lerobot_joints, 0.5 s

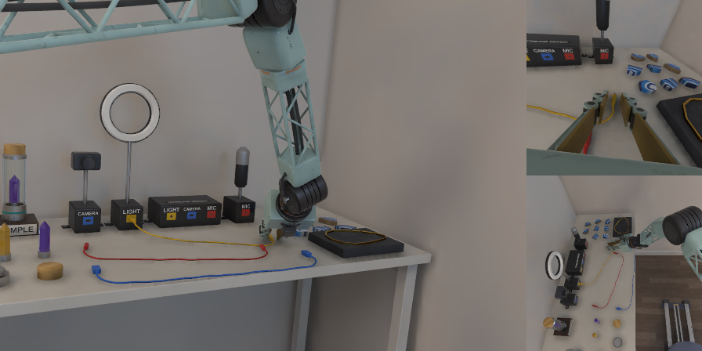R joints -29 73 79 117 39 31, 911 698 27, 28 79 -55, 94 -33 -1, 32. Torso joints 225. Base. Camera 122 -573 447, 50 85 -17, 87 -49 8
{"j1.pos": -28.7, "j2.pos": 72.6, "j3.pos": 78.9, "j4.pos": 117.0, "j5.pos": 39.0, "j6.pos": 30.9, "grip.pos": 18, "t1.pos": 225.0, "forward.pos": 0.0, "left.pos": 0.0, "turn_left.pos": 0.0}

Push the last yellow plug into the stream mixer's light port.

{"j1.pos": -28.9, "j2.pos": 72.9, "j3.pos": 78.6, "j4.pos": 118.0, "j5.pos": 38.8, "j6.pos": 30.3, "grip.pos": 18, "t1.pos": 225.1, "forward.pos": -0.1, "left.pos": 0.0, "turn_left.pos": 0.0}
